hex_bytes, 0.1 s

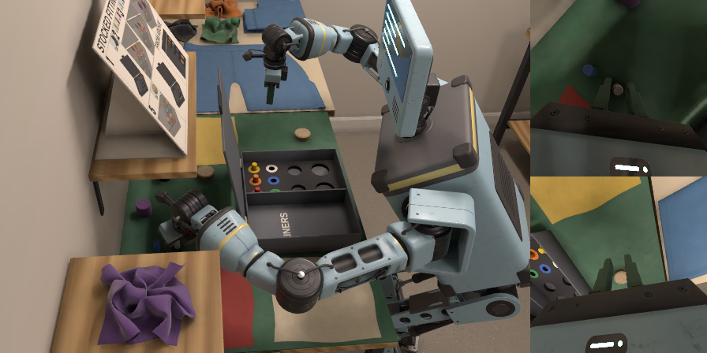R 49 984 1465, -6 100 0, 4 0 100, 22. L -198 1098 954, -26 91 33, 79 1 61, 26. Base. Camera 1126, 2 67 74, 100 -3 0

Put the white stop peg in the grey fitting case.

800800800800800800CD4800800800800800800CF2800800800
